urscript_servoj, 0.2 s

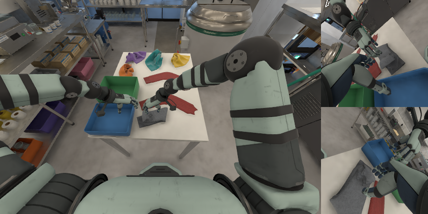R joints 128 -4 22 97 -23 -24 -69, 444 45 889, 0 -1 -100, -10 99 -1, 49, tips 12 8 104, 18 70 105, 3 71 105, -10 71 102. L joints 143 46 23 121 15 -19 -84, 434 173 929, -1 0 -100, -39 92 1, 79, tips 12 7 104, 18 -84 105, 3 -86 105, -11 -86 103. Torso joints 690. Base. Head 0 56. Camera 125 2 1411, 56 0 -83, 0 -100 0
servoj([2.2286, -0.0664, 0.3802, 1.6942, -0.4053, -0.4106, -1.2085]) # right
rq_move(98) # right
set_thumb([0.012, 0.008, 0.104]) # right
set_index([0.018, 0.070, 0.105]) # right
set_middle([0.003, 0.071, 0.105]) # right
set_ring([-0.010, 0.071, 0.102]) # right
servoj([2.4987, 0.7971, 0.4034, 2.1107, 0.2549, -0.3256, -1.4626]) # left
rq_move(5) # left
set_thumb([0.012, 0.007, 0.104]) # left
set_index([0.018, -0.084, 0.105]) # left
set_middle([0.003, -0.086, 0.105]) # left
set_ring([-0.011, -0.086, 0.103]) # left
set_torso([0.690])
set_base([0.000, 0.000, 0.0000])
set_head([0.0000, 0.9778])

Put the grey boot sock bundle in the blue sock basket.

servoj([2.2449, -0.0016, 0.3153, 1.7348, -0.4260, -0.4138, -1.2615]) # right
rq_move(96) # right
set_thumb([0.012, 0.007, 0.104]) # right
set_index([0.018, 0.071, 0.105]) # right
servoj([2.5020, 0.7923, 0.4033, 2.1101, 0.2606, -0.3270, -1.4590]) # left
rq_move(1) # left
set_index([0.017, -0.085, 0.105]) # left
set_middle([0.003, -0.085, 0.105]) # left
set_ring([-0.011, -0.087, 0.103]) # left
